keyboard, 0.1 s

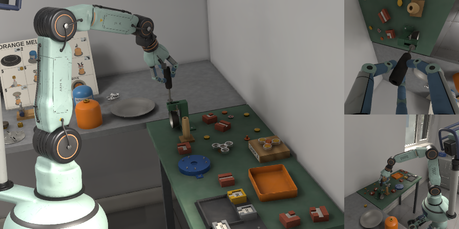R -91 817 2008, 29 90 33, -95 22 23, 24, tips 0 -20 145, 18 10 145, -16 9 145. Base. Camera 1050, -4 44 90, 100 9 0

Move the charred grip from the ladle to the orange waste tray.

> d1 r19 s1 x15 thumb 0 2 -1 index -2 -1 -1 middle 1 -1 -1
